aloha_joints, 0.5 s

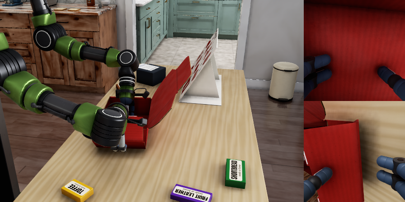R joints 19 14 66 74 -108 75, 502 -175 95, -2 62 -78, 2 -78 -62, 63, tips 0 -41 140, 12 40 141, -12 39 141. L joints -12 6 78 40 -77 96, 481 64 15, 0 0 -100, 2 -100 0, 67, tips 0 43 141, 12 -42 142, -12 -40 142. Torso joints 719. Base. Camera 669 -1037 600, -8 91 -41, 100 9 0
[-0.214, 0.096, 1.367, 0.693, -1.338, 1.681, 0.53, 0.000, 0.043, 0.141, 0.012, -0.042, 0.142, -0.012, -0.040, 0.142, 0.334, 0.237, 1.146, 1.295, -1.879, 1.308, 0.50, 0.000, -0.041, 0.140, 0.012, 0.040, 0.141, -0.012, 0.039, 0.141, 0.719, 0.000, 0.000, 0.000]

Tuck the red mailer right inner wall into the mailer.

[-0.228, 0.106, 1.311, 0.673, -1.299, 1.676, 0.54, 0.000, 0.047, 0.144, 0.012, -0.038, 0.143, -0.012, -0.038, 0.143, 0.100, 0.153, 1.291, 1.194, -1.645, 1.409, 0.51, 0.000, -0.041, 0.141, 0.012, 0.041, 0.143, -0.012, 0.040, 0.143, 0.718, 0.000, 0.000, 0.000]
